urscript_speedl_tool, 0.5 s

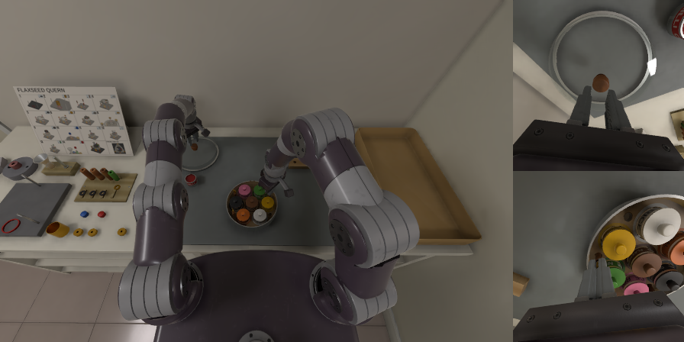R 53 716 404, -5 100 6, -71 0 -70, 4. L -291 682 645, -16 98 15, -68 0 -73, 26. Base. Head 0 55. Camera 790, 0 82 57, 100 0 0

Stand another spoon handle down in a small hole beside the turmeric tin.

speedl(in_tool([0.000, 0.000, 0.000, 0.00, 0.00, 0.00]), a=5) # right
rq_move(180) # right
speedl(in_tool([0.000, 0.000, 0.000, 0.00, 0.00, 0.00]), a=5) # left
rq_move(185) # left
set_base([0.000, 0.000, 0.000])
set_head([0.00, 0.00])
